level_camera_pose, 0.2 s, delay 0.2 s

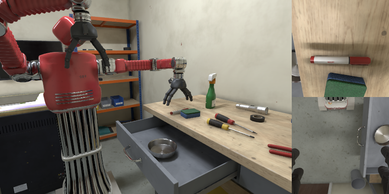R -227 5 617, 0 100 0, 88 0 47, 126, tips 18 -74 147, 18 74 147, -18 74 147, -18 -74 147. L 190 256 920, 0 100 0, 89 0 46, 126, tips 19 89 137, 18 -89 137, -18 -89 137, -18 90 137. Camera 1179, -1 23 97, 100 3 0
R443501404500600500588500547126t500500500i500500500m500500500r500500500 L548564480500600500589500546126t500500500i500500500m500500500r500500500

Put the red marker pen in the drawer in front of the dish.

L548566480500600500589500546126m500500499
